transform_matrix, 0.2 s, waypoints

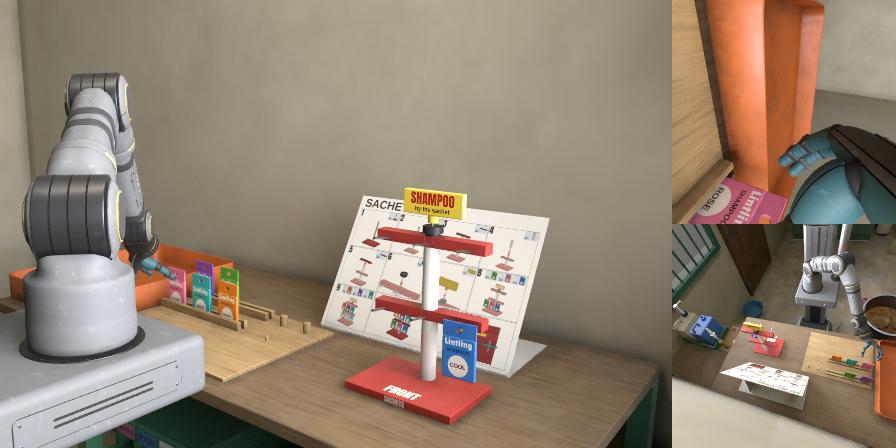R 488 421 99, 74 -1 -67, 2 100 0, 64, tips 12 1 104, 18 77 105, 4 78 105. Base. Camera -361 -738 481, 77 61 -19, 62 -78 1
matrix: -0.674 0.019 0.739 0.488 0.015 1.000 -0.011 0.421 -0.739 0.004 -0.674 0.099; gripper: 0.064; thumb: 0.012 0.001 0.104; index: 0.018 0.077 0.105; middle: 0.004 0.078 0.105
base: 0.000 0.000 0.000

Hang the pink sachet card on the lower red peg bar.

matrix: -0.669 0.019 0.743 0.495 0.010 1.000 -0.016 0.420 -0.743 -0.003 -0.669 0.091; gripper: 0.068; thumb: 0.012 -0.001 0.104; index: 0.018 0.079 0.105; middle: 0.004 0.080 0.105
